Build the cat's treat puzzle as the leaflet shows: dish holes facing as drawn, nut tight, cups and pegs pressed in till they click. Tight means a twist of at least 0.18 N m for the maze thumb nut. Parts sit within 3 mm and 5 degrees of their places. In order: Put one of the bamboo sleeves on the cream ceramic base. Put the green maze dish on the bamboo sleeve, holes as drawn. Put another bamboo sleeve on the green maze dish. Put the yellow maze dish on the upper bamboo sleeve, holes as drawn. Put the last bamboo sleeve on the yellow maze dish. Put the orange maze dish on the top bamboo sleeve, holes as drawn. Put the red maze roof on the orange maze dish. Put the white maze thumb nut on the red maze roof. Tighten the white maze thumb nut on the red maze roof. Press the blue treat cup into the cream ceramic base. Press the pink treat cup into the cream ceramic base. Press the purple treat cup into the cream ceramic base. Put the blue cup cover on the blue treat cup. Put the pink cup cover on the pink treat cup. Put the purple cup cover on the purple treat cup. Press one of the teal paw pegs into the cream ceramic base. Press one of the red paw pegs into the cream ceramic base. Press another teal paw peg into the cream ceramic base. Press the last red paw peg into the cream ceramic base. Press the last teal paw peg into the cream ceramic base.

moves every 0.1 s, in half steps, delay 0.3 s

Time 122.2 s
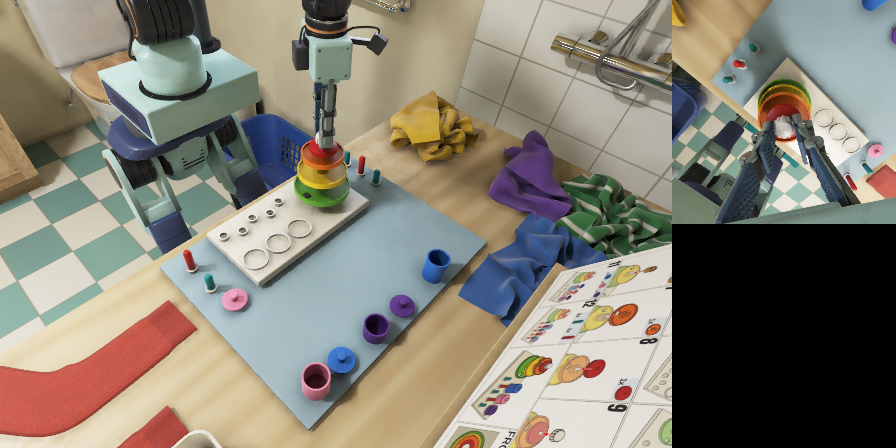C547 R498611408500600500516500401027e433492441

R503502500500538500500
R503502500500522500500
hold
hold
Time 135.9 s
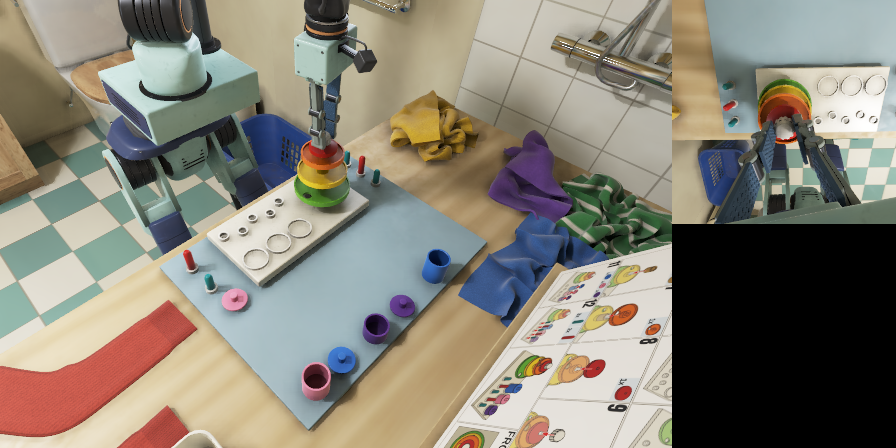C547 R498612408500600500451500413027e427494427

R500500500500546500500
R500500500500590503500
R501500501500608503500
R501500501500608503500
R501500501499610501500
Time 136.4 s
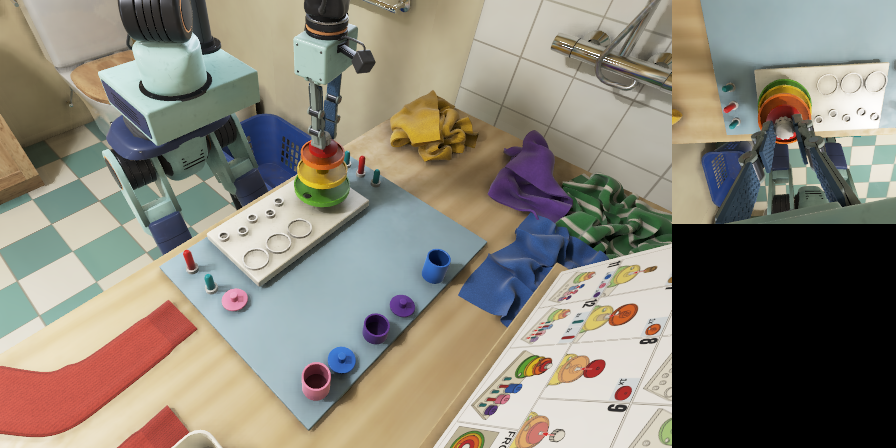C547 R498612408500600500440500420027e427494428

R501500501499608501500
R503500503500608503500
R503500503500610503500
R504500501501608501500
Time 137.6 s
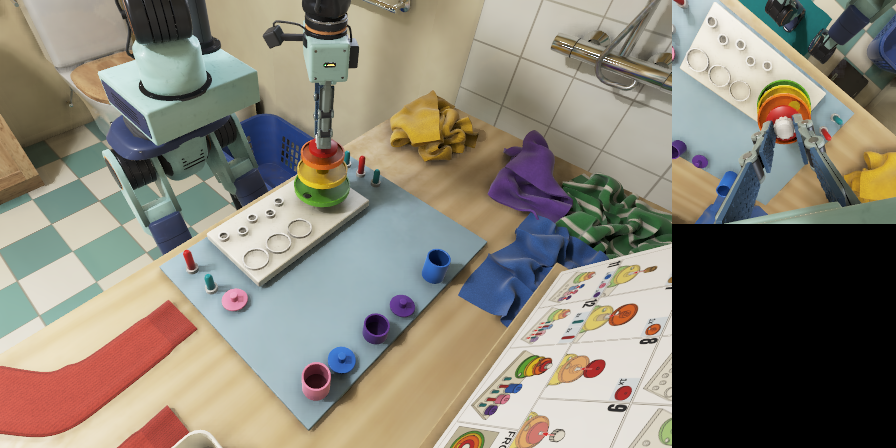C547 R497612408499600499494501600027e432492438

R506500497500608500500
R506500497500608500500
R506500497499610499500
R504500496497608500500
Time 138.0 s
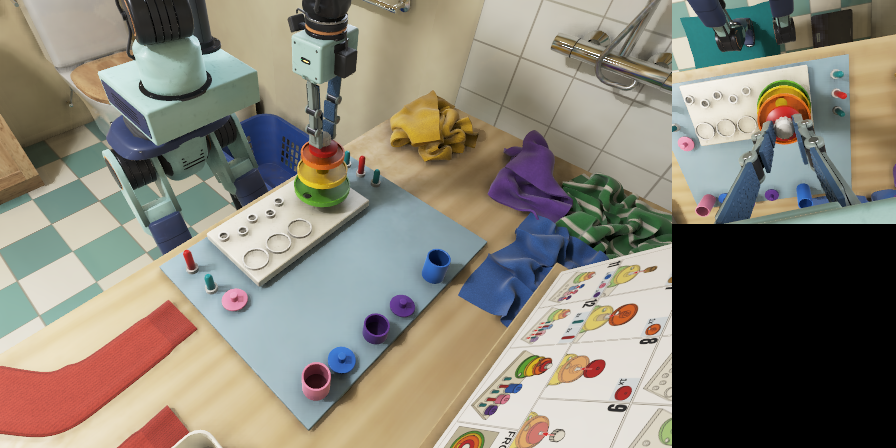C547 R497612409499600500569500573027e433492439

R504500496499608501500
R503500497499608501500
R501502496499606501500
R501502496500608503500
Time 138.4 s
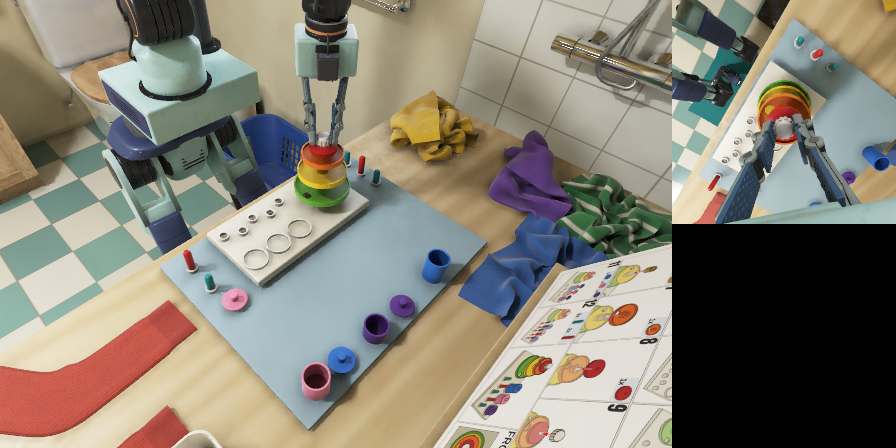C547 R498612409500600500600500499027e433492441

R501502496500610503500e503500494
R500502497500610503500
R500502497501608501500
R500502497501608501500
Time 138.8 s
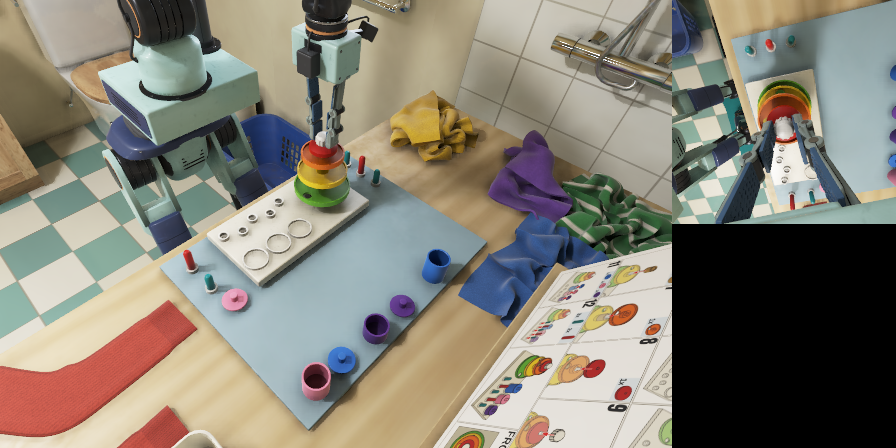C547 R498612409501600500569500428027e434492442

R499502499501600501500
R500502500501562501500
R500500500501522501500
hold
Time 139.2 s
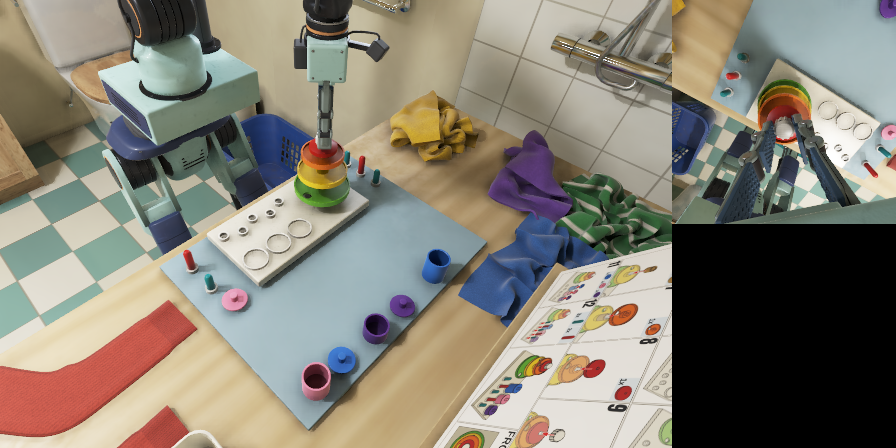C547 R498612408500600500494500400027e434492442

hold
R500500500500498500512
hold
hold
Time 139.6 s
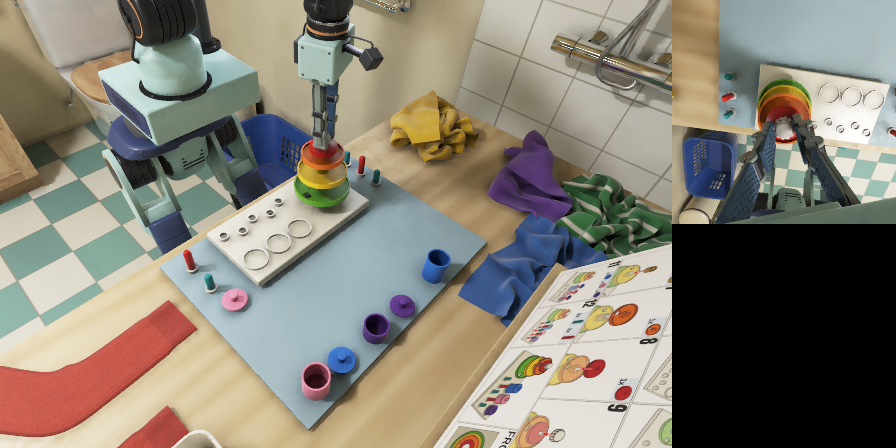C547 R498612408500600500466500406027e435492442

hold
hold
hold
R500500500500494500500
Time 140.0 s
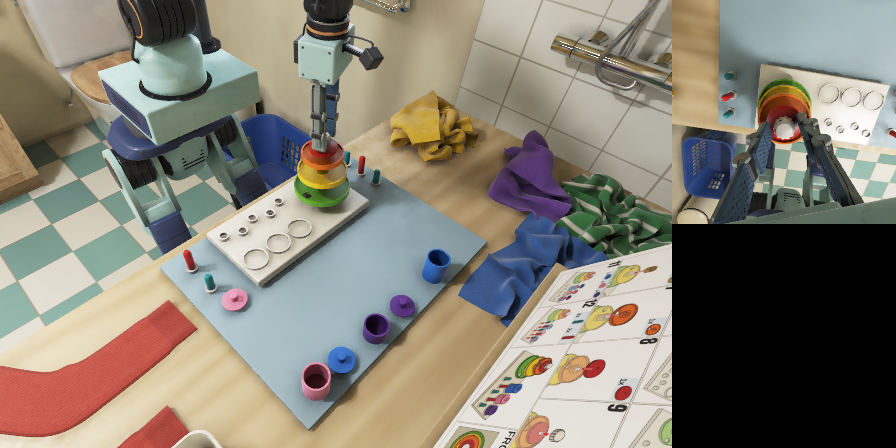C547 R498612408500600500467500406039e435492442

R500500500500456500500
R500500500501414499500
R500502500501394499500
R500502500500390500500
R500500500500392500500
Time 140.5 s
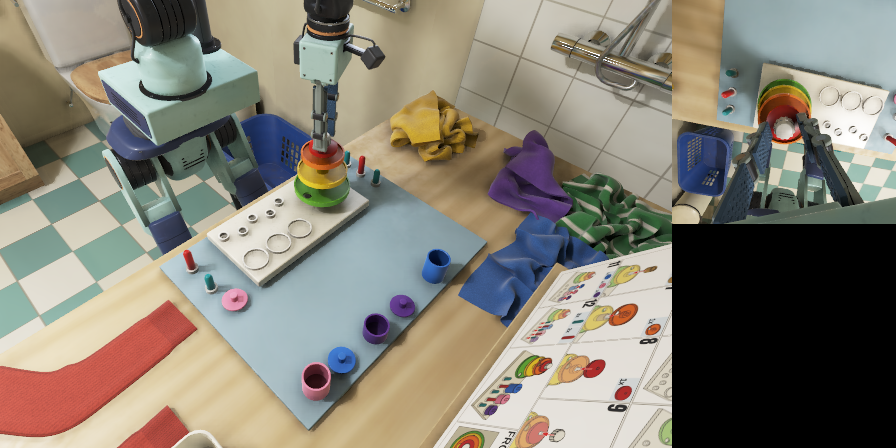C547 R498612408500600500488500401039e435492442

R500498500501392499500
R500500500500394497500
R500500500499390499500
R500500500500392500500
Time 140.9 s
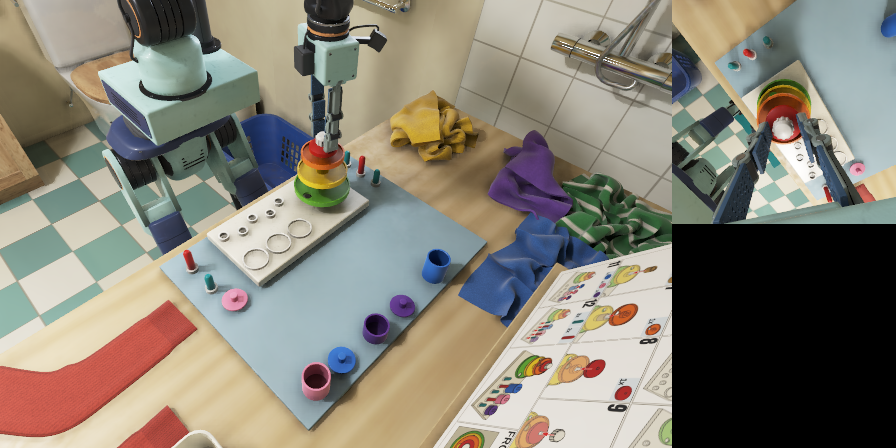C547 R498612408500600500557500418039e434492441

R500500500500390500500
R500500500500392500500e494500489
R500500500501392499500
R500500500501390499500
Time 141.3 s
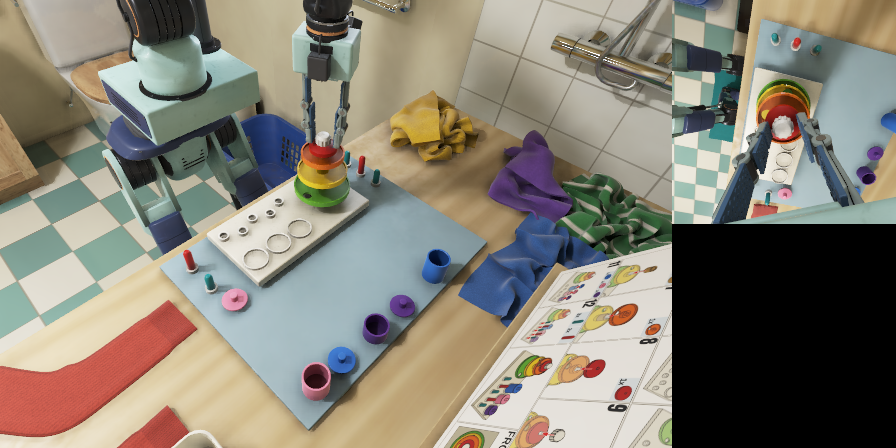C547 R498612408500600500599500484039e434492441

R500500500500394500500
R500500500500394500500
R500500500500392500500
R500500500501390499500
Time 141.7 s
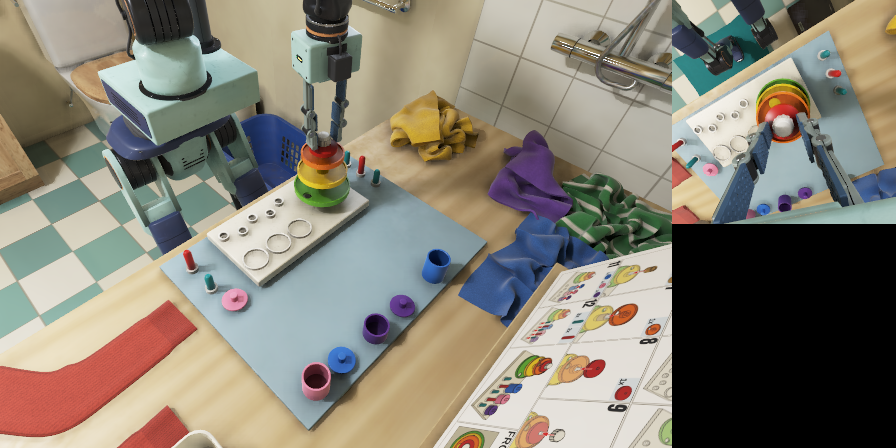C547 R498612408500600500579500561039e433492439

R499500501501390499500
R500500500499394499500
R500500500499392499500
R500500500500392500500
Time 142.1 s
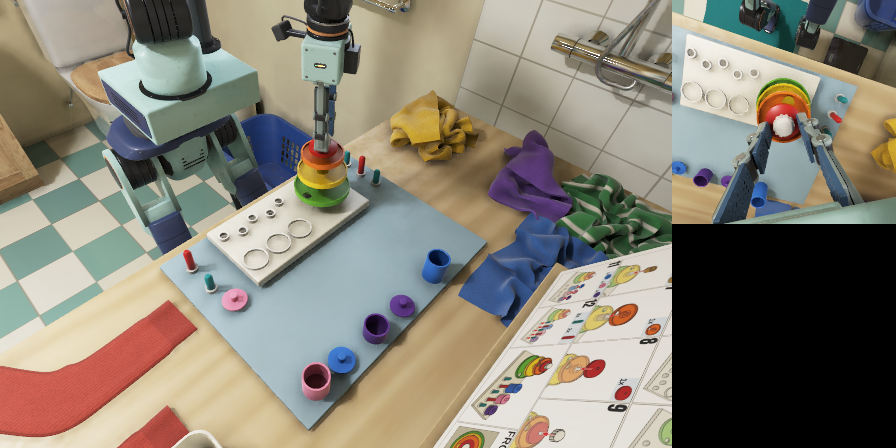C547 R498612408500600501500499600039e432492437

R500500500500394500500
R500500500501390499500e491502486
R500500500501390499500
R499500499499390499500
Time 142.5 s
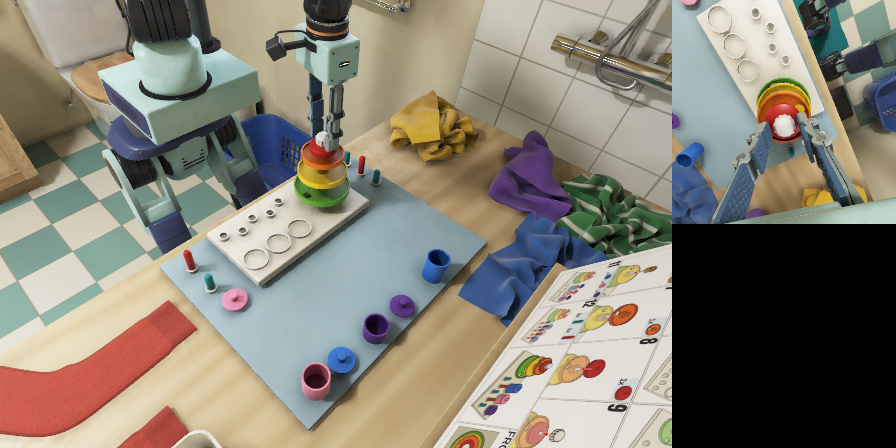C547 R498612408500600500435500576039e432492436

R500500500499390499500
R500500500500390500500
R500500500500394500500e488506475
R500500500501392499500
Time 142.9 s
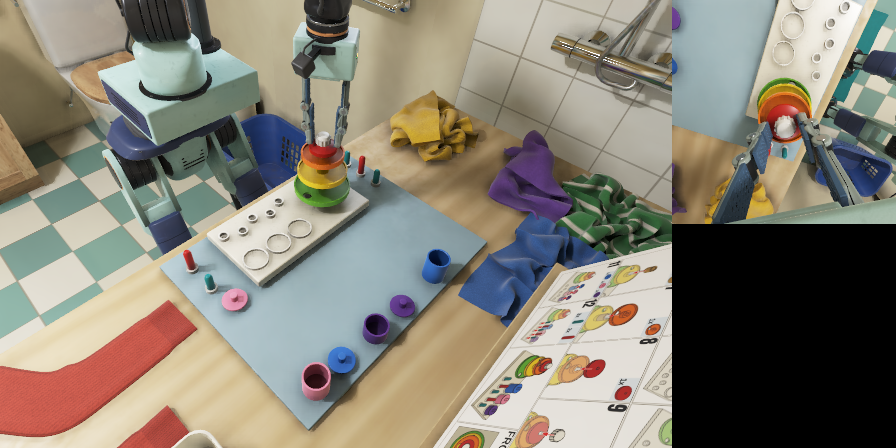C547 R498612408500600500400500494039e430493433

R500500500501400499500
R500500500500438500500
R500500500500478500500
hold
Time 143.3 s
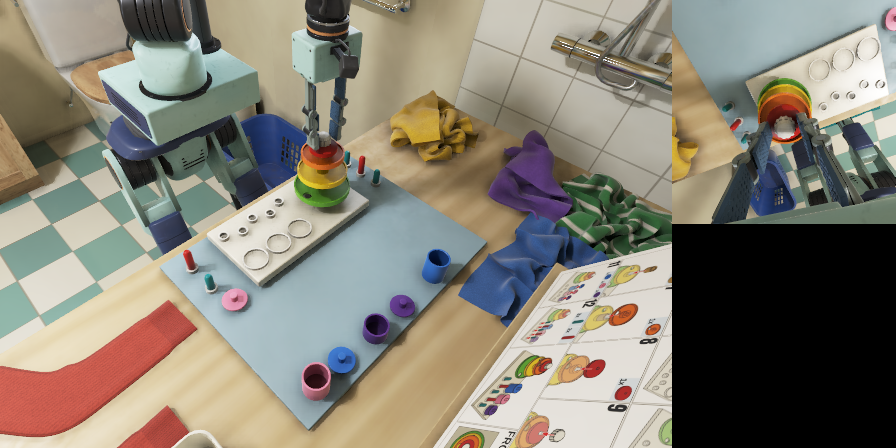C547 R498612408500600500429500430039e428494428

hold
R500500500500502500461
hold
hold
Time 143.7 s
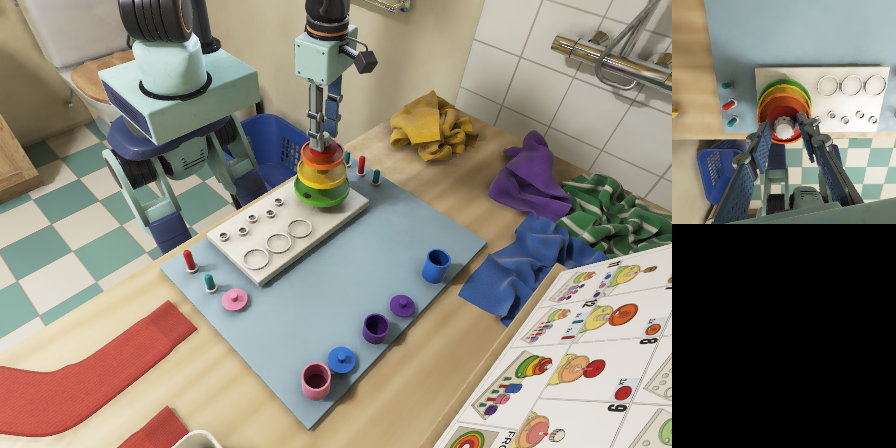C547 R498612408500600500451500413039e427494426

hold
hold
hold
hold
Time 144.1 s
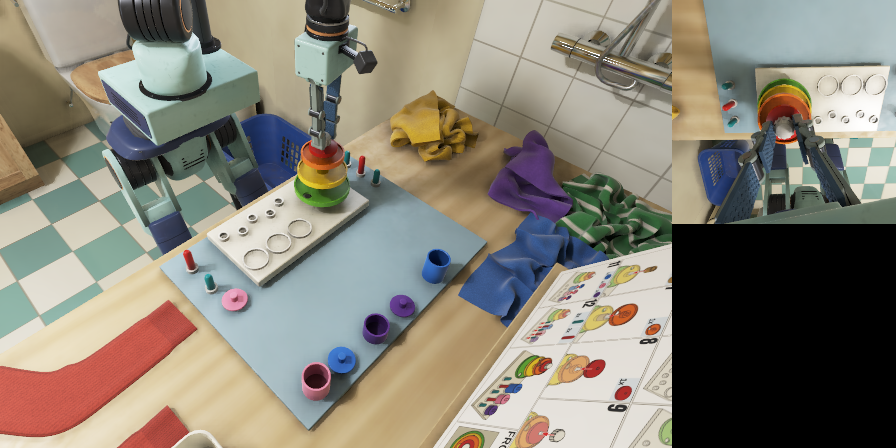C547 R498612408500600500451500413027e427494426

hold
R500500500500544500500
R500500500500590500500
R500500500500608500500
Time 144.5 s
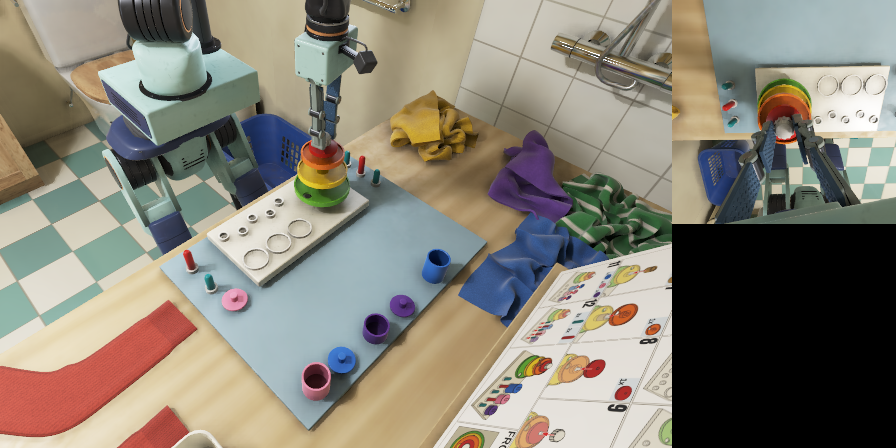C547 R498612408500600500451500413027e427494426

R501500501499608501500
R501500501500608503500
R501500501501608501500
R501500501500608503500
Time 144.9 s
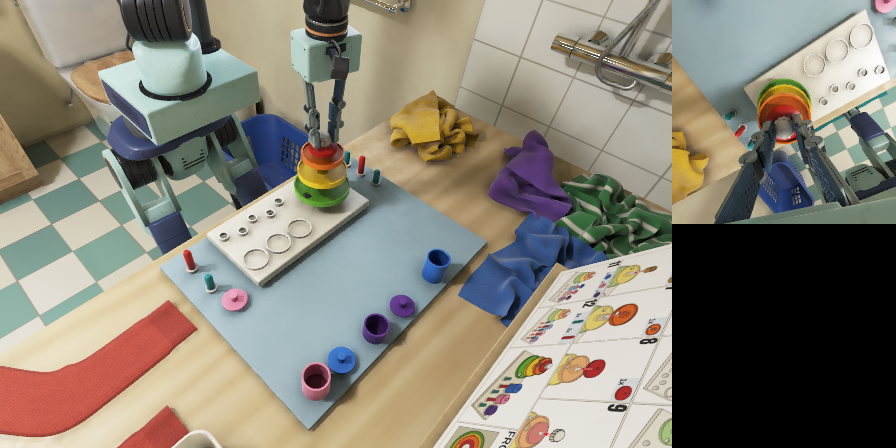C547 R498612408500600500405500469027e429493432

R504500501500608503500
R504500501500606503500
R504500501501610501500
R506500500501608501500
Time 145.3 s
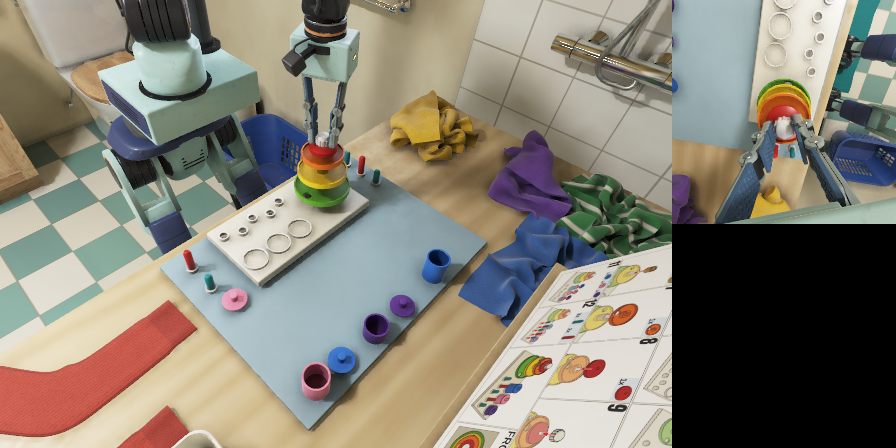C547 R497612408500600500408500538027e430492435

R506500500501608501500
R506500500501608501500
R507500499500608500500
R507502499500608500500
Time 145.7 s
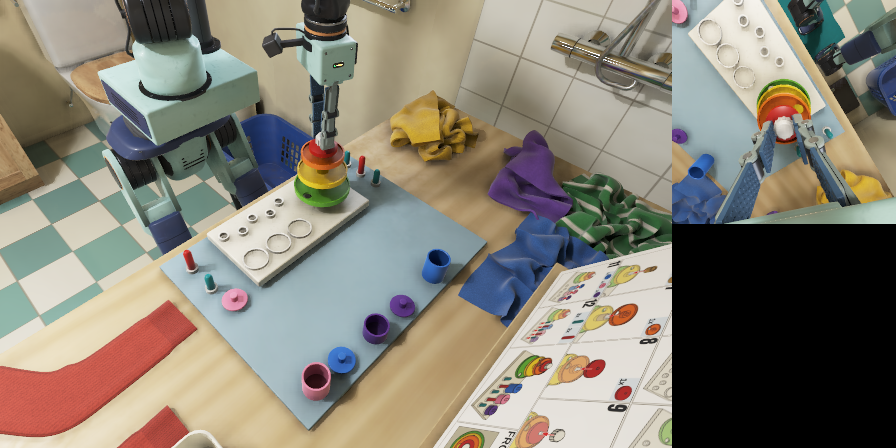C547 R497612408500600500465500594027e431492437

R506502497500608500500
R506502497500608500500
R506502497500608500500
R506502497499610499500
